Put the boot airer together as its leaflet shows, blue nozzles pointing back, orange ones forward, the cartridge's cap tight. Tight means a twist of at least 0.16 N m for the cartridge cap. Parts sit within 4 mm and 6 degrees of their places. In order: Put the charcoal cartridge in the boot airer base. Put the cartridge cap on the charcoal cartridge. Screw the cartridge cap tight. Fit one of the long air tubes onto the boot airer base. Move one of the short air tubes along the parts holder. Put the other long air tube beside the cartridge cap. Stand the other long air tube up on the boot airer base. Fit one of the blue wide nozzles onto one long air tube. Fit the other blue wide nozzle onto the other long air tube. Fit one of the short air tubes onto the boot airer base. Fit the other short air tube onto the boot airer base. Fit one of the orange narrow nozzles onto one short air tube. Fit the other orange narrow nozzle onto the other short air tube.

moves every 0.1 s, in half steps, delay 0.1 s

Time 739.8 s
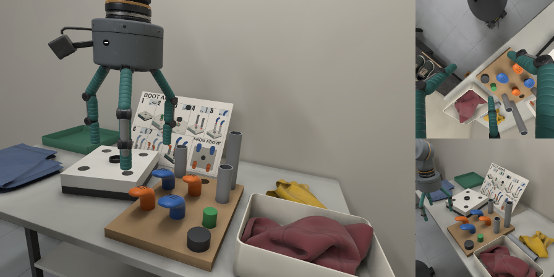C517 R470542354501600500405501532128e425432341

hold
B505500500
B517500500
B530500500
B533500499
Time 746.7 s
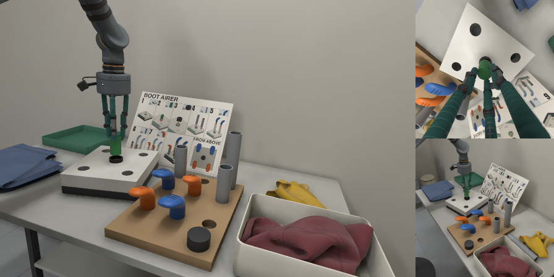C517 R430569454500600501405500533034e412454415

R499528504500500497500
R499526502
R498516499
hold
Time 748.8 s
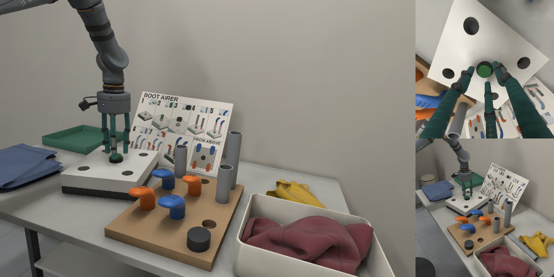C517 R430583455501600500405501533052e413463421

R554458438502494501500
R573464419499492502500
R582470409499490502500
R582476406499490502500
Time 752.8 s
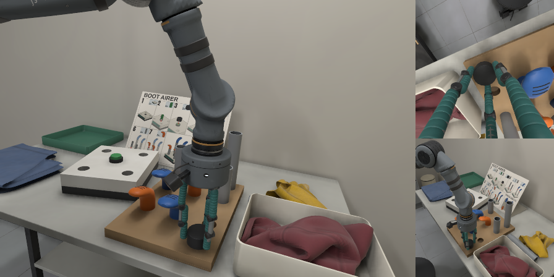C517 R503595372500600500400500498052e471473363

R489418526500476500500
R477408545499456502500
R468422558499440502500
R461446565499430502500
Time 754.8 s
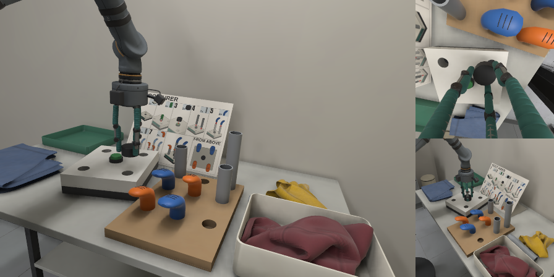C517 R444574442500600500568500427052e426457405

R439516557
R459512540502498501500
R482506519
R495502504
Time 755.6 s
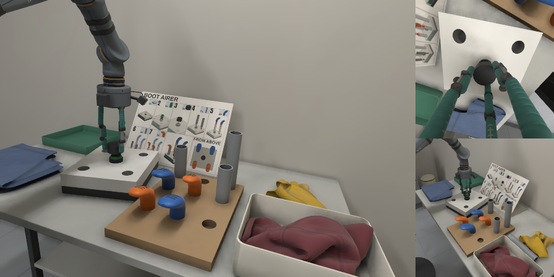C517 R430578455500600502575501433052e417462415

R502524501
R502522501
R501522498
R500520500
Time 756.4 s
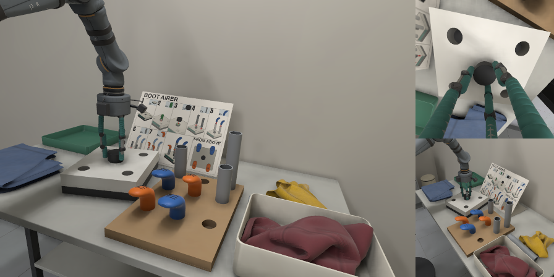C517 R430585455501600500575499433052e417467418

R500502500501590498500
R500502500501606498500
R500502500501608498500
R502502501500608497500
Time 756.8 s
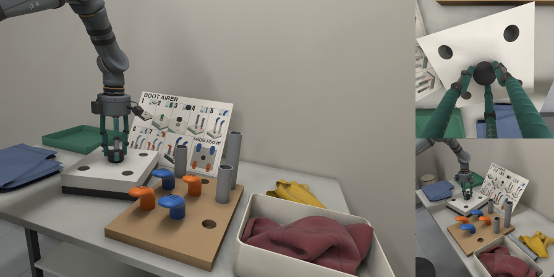C517 R429585455501600500531499405052e417467419

R502502501500608497500
R502502501501606496500
R502502501501606496500
R502502501501606496500
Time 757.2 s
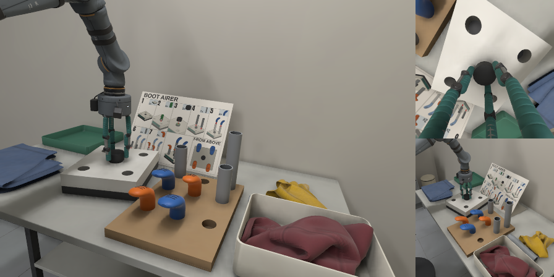C517 R429585455500600500451500413052e416467420

R502502501499606494500
R502502501498606496500
R502502501498606496500
R502502501498606496500
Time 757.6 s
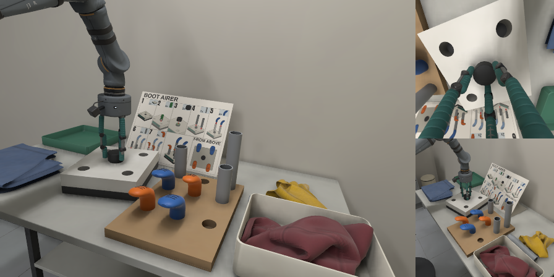C517 R429585455500600500403500475052e416466421

R502502501498606496500
R502502501498606496500e496502502
R502502501498606496500
R502502501498606496500
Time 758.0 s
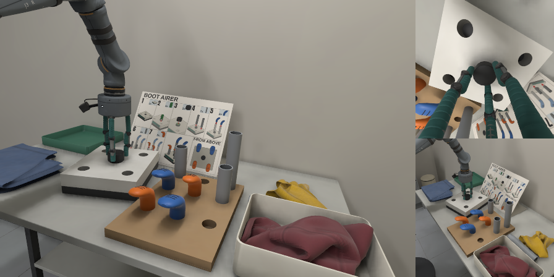C517 R429586455500600500415500553052e415466421

R502502501498606496500
R502502501498606496500
R502502501498606496500
R502502501498606496500
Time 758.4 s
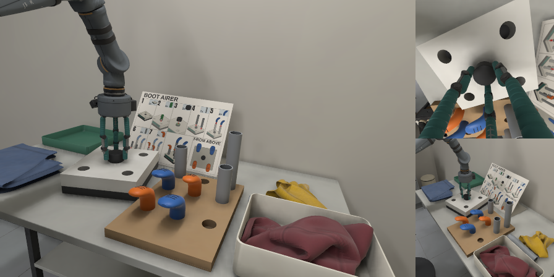C517 R429586455500600501480499598052e414466422

R500502500497606498500
R500502500497608498500
R500502500497606498500
R500502500497606498500
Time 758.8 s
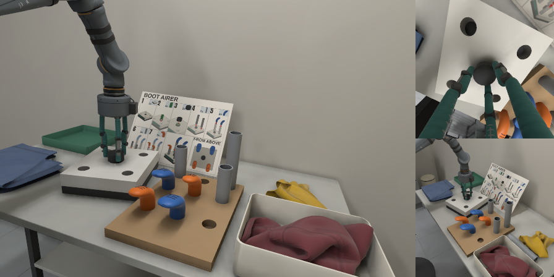C517 R430586455501600501558499582052e413465423

R500504500497606498500
R500504500498606499500
R500504500498606499500
R500504500498606499500
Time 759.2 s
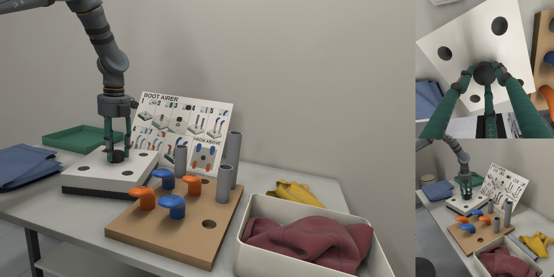C517 R430586455501600501599499515052e411466423

R500504500498600499500
R500502500498562499500
hold
hold
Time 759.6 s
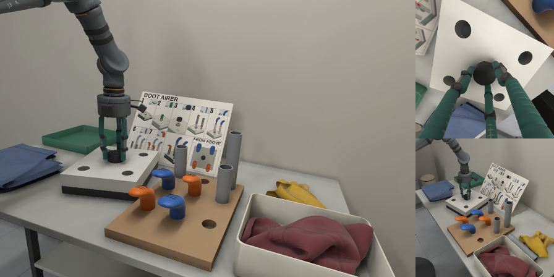C517 R430586455501600500587499450052e410466423

R500502500498500499500
hold
hold
R500502500498500499512
hold
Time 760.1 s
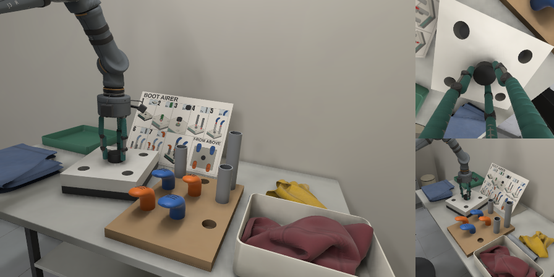C517 R430586455501600500586500449052e410466423

hold
hold
R500500500498492499500
R500500500497454500500
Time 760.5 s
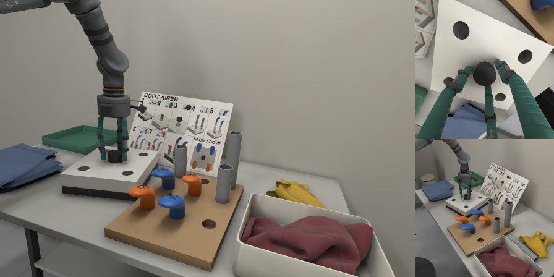C517 R430586455501600500586499450064e409467423

R500500500499412502500
R502500501500394503500
R500500500499392502500
R500500500499390502500
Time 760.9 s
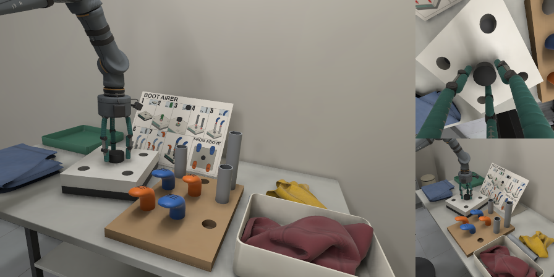C517 R430586455501600499599499512064e410467424

R500500500500390503500
R501500498500392503500
R501500498499392502500
R500500500499390502500
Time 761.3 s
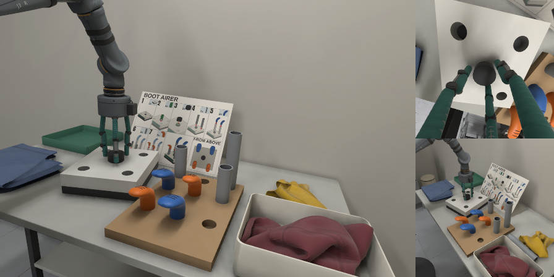C517 R430586455501600499558500582064e412466423

R499500502500390503500
R500500500500392503500
R501500498499392502500
R500500500499390502500
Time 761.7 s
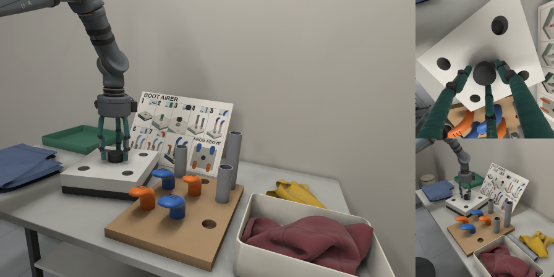C517 R430586455501600499478501598064e413466423

R499500502499390502500
R500500500499392502500
R501502498500392503500
R500502500500390503500
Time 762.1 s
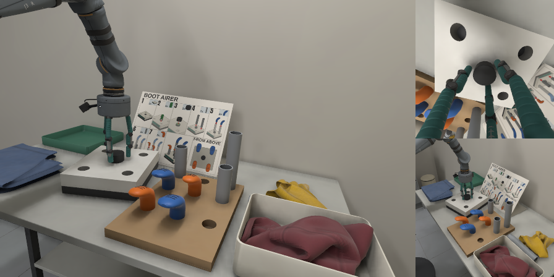C517 R430586455502600499413502549064e414466422

R500500500499390502500
R500500500499392502500
R500500500499392502500
R500500500499390502500
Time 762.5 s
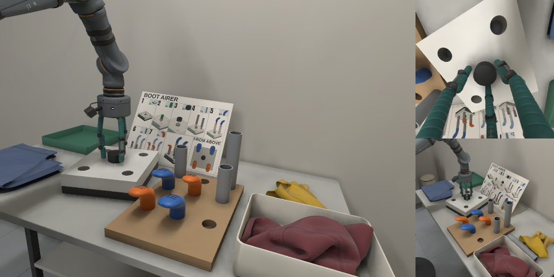C517 R430586455501600500405501469064e415467421

R500500500499390502500
R500500500499392502500
R500500500499392502500
R500500500499390502500
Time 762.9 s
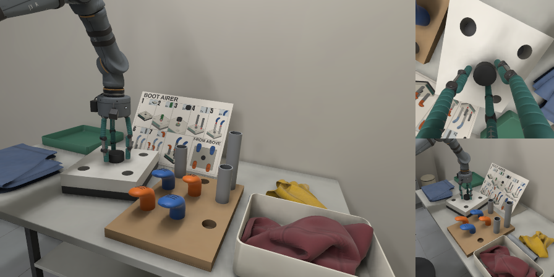C517 R430586455501600499460500409064e416467420

R500500500499390502500
R500500500499392502500
R500500500499394502500
R500500500499412502500
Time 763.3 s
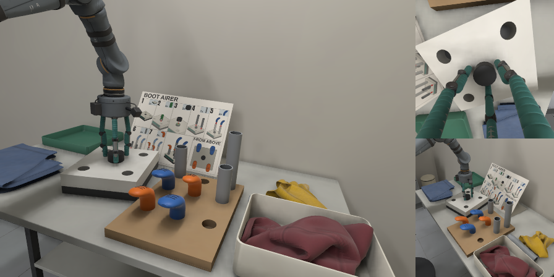C517 R430586455501600499540499409064e416468419

R500500500499432502500
R500500500500442500500
R500500500502452501500e509512484
R500500500500472500500
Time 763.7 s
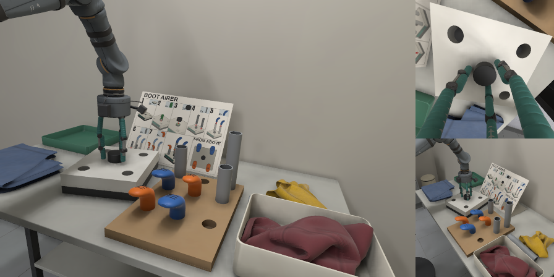C517 R429586455502600499581498441064e417468419

hold
hold
hold
hold
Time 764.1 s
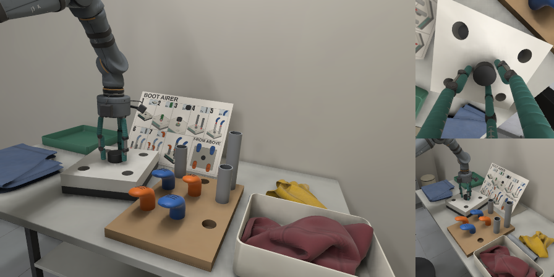C517 R429586455502600499585498448064e417470417

hold
R501500498
R503500500
Re504504491
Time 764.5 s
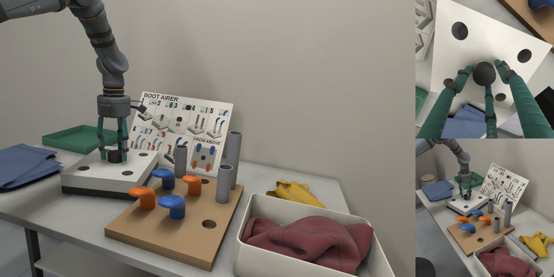C517 R430586455502600499585498447064e417470417

hold
hold
R499500502502500501480
hold
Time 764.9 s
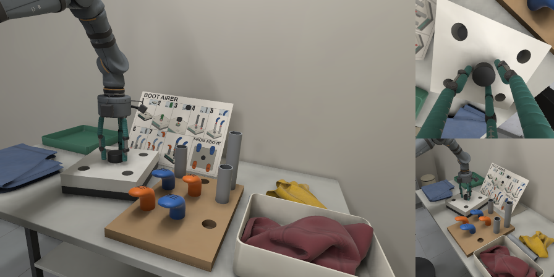C517 R430586455502600499585498447064e418470416

hold
hold
hold
R501500498
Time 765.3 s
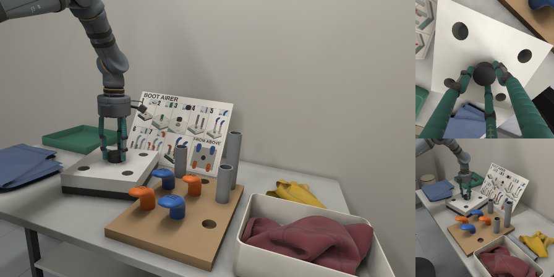C517 R430586455501600500585499447053e418470416

hold
hold
R503500500498502499500
R503500500498532499500
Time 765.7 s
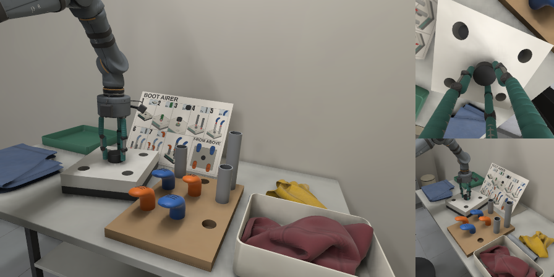C517 R430586455501600500585499447052e418470416

R503500500500576500500
R503500500500600500500
R503500500500606497500
R503500500500608497500
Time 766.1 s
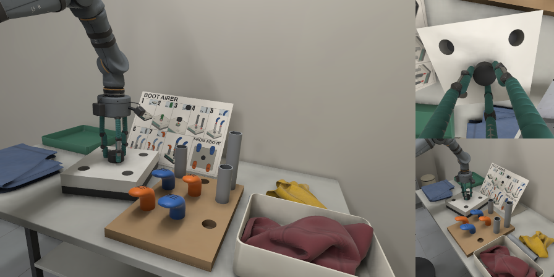C517 R430586455501600499543499410052e418470416

R503500500501608498500
R503500500500608497500
R503500500500608497500
R503500500501606496500
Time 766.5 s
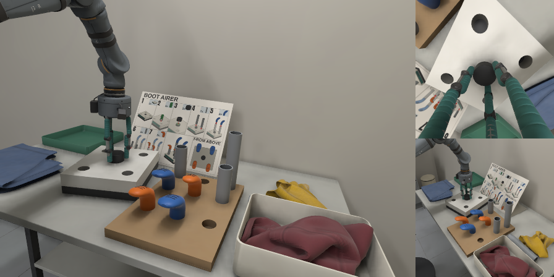C517 R429586455500600499463500407052e418469417

R503500500500606497500
R503500500498606496500
R503500500498606496500
R503500500498606496500
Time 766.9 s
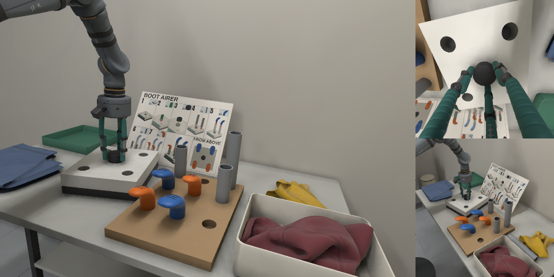C517 R429586455500600500407500462052e418469418

R503500500498606496500
R504500498498606496500
R504500498498606496500
R504500498498606496500
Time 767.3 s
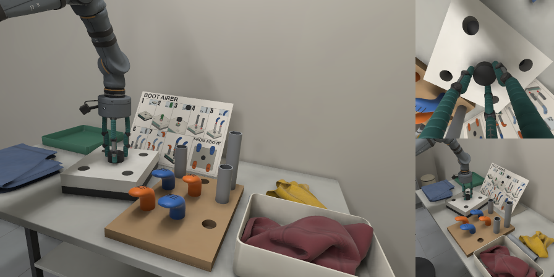C517 R429587455500600500409500541052e418468419

R504500498498606496500
R504500498498608496500
R504500498498608496500
R504500498497606498500e498504503
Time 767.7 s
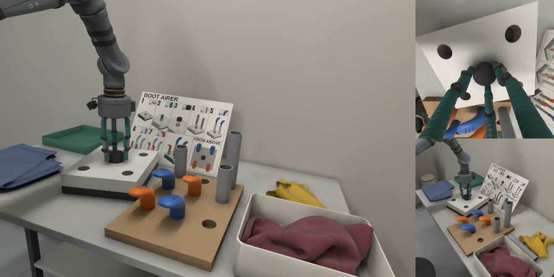C517 R429587455500600501468499595052e417467420

R504500498497606498500
R504500498497606498500
R503500500497606498500
R503500500497606498500
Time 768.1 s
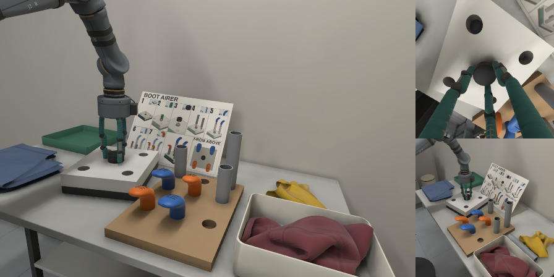C517 R429587455500600501546499589052e416467420

R503500500497606498500
R503500500497606498500
R503500500497606498500
R503500500497606498500
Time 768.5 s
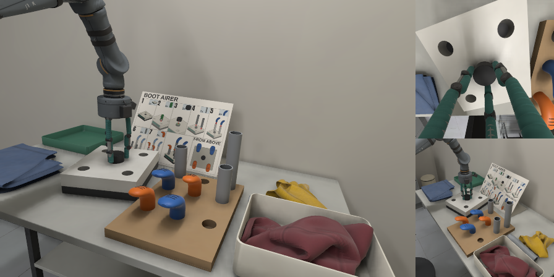C517 R430587455501600501596499527052e415466422

R503500500497604498500
R503500500497574498500
R503500500498532499500
hold
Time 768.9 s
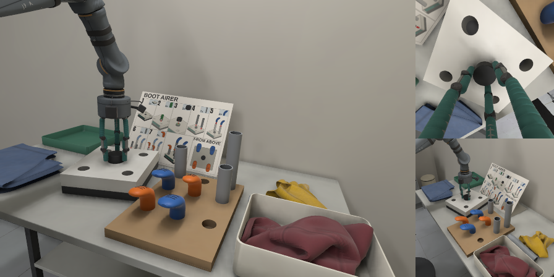C517 R430587455501600501594500465052e414466423

hold
R503500500498500499512
hold
hold
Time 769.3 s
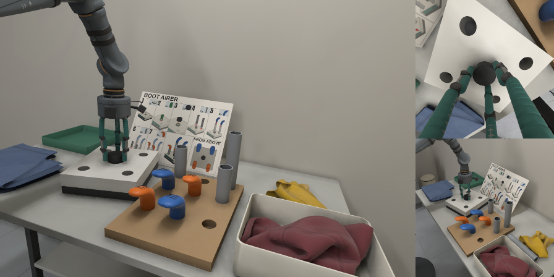C517 R430587455501600500593499464057e414466423

R500500500498498499500
R497500500498488499500
R497500500499462502500
R500500500499438502500
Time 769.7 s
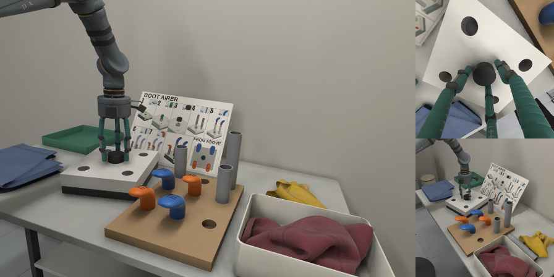C517 R430587455501600500596499471064e414466423

R503500500500426500500
R500500500500434500500
R498500499499464502500
hold
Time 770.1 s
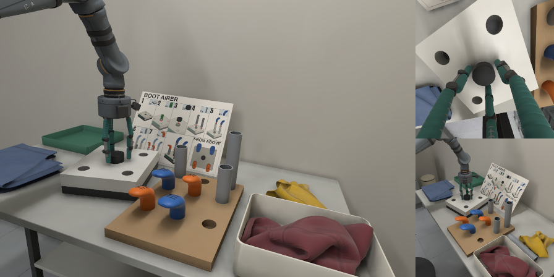C517 R430587455501600499598499519064e414467422

R502502501500500500500
R502500501500500500480
R500500500
hold
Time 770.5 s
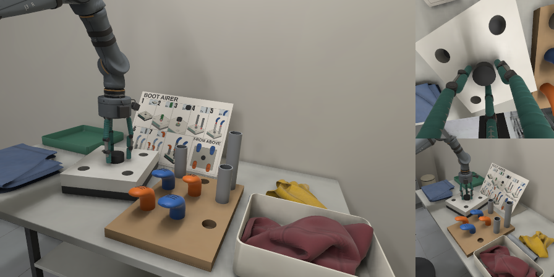C517 R430587455501600499598499521062e414467423

hold
hold
hold
hold
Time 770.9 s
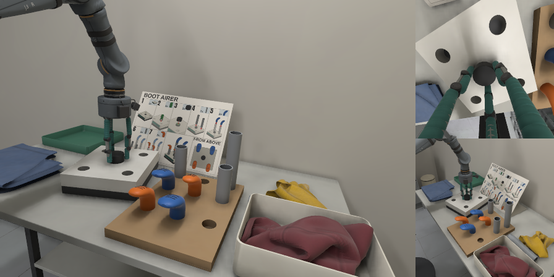C517 R430587455501600499598499521053e415467423

hold
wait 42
R501500498501510498500
R501500498501538498500
R501500498501564498500
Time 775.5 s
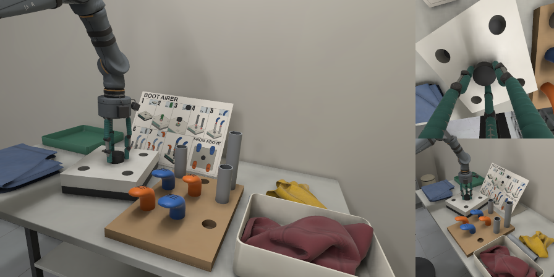C517 R430587455501600499598499518052e414467423

R501500498501574498500
R503500500501568498500
R503500500501542498500
R503500500
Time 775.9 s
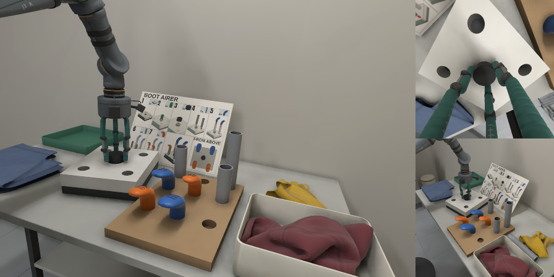C517 R430587455501600499597499474053e414467423

hold
R503500500500508500500
hold
hold
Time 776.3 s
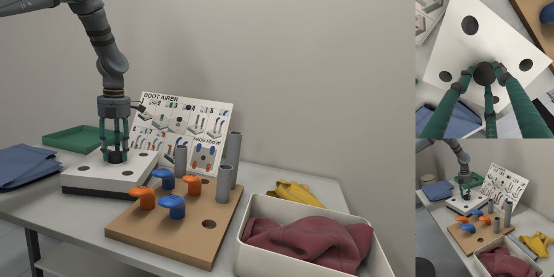C517 R430587455501600500594499467052e413466423

R503500500500506500517
hold
hold
hold
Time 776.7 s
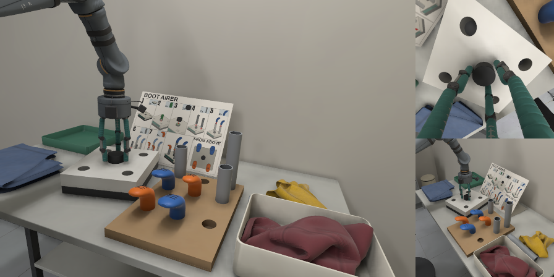C517 R430587455501600500594499465065e414466423

hold
hold
R500494500
R500474500
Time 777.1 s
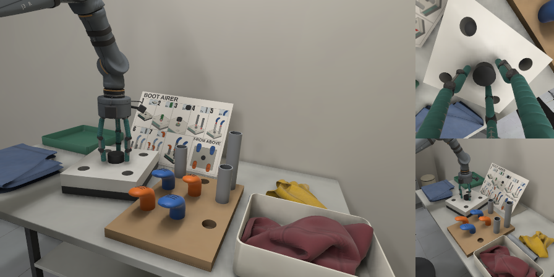C517 R430587455501600500594499465069e414466423

R506456499500498500500
R528450495500488497500
R557452489499474492497e522474469
R590456483499454484500
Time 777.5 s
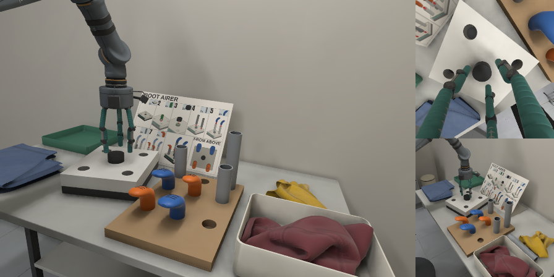C517 R434578454503600500596497471069e414461420

R611458479497438480500
R614462478495430479500
R610466480493430475500
R609468482490430473500
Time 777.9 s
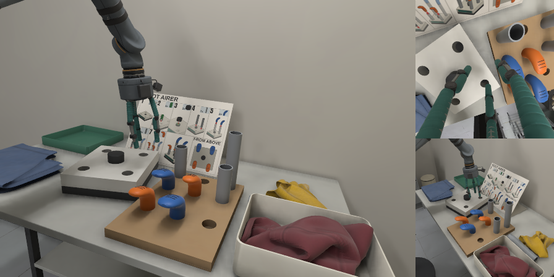C517 R457569449518598502597482518066e421457412

R607466481487432473500
R608466479483434473500
R610466480480434473500
R614464481477436474500
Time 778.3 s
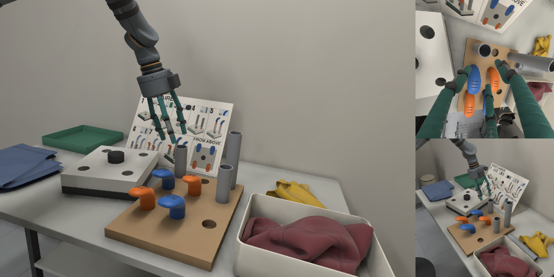C517 R481561445535594505570470565066e428455405

R621462478479442475500
R621464478482454480500
R613470480486468485500
R586480486494484491500
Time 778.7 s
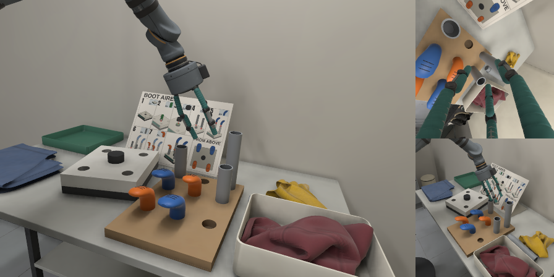C517 R507553440547588507533474591066e437456399

R557488492
R526494499
R507498500
hold
